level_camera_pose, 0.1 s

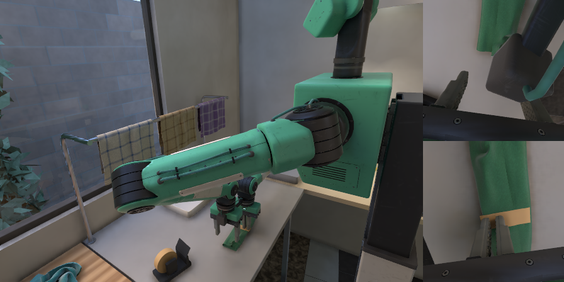R 115 702 833, 1 100 0, -87 0 50, 8. L 26 639 715, 1 100 1, 86 0 -51, 71. Base. Camera 730, -2 34 94, 100 5 0
R529675458501600500413500550008 L507660429501600501586500449071 B500500500

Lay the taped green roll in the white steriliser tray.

R529672459501600500413501550012 L506660429
